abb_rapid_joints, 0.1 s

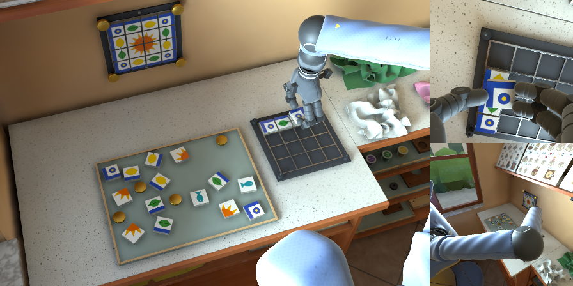R joints 121 42 -130 98 -69 20 -46, 800 -351 53, 0 1 -100, -99 -15 0, 35, tips 0 -30 159, 15 28 161, -15 27 161. Torso joints 552. Base. Camera -117 233 1358, 55 -19 -81, -31 -95 1
MoveAbsJ [121.0,41.9,-130.0,98.3,-68.5,19.7,-46.5], vmax, fine, tool0;
g_MoveTo 35.4;
Set_thumb [0.0,-30.4,159.4];
Set_index [15.2,27.5,160.7];
Set_middle [-15.2,27.4,160.7];
Set_torso [552.1];
Set_base [0.0,0.0,0.0];

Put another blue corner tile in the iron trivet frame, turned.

MoveAbsJ [120.8,43.5,-131.3,96.1,-68.4,19.2,-45.2], vmax, fine, tool0;
g_MoveTo 20.4;
Set_thumb [0.0,-21.7,155.9];
Set_index [15.2,20.5,158.3];
Set_middle [-15.2,20.4,158.2];
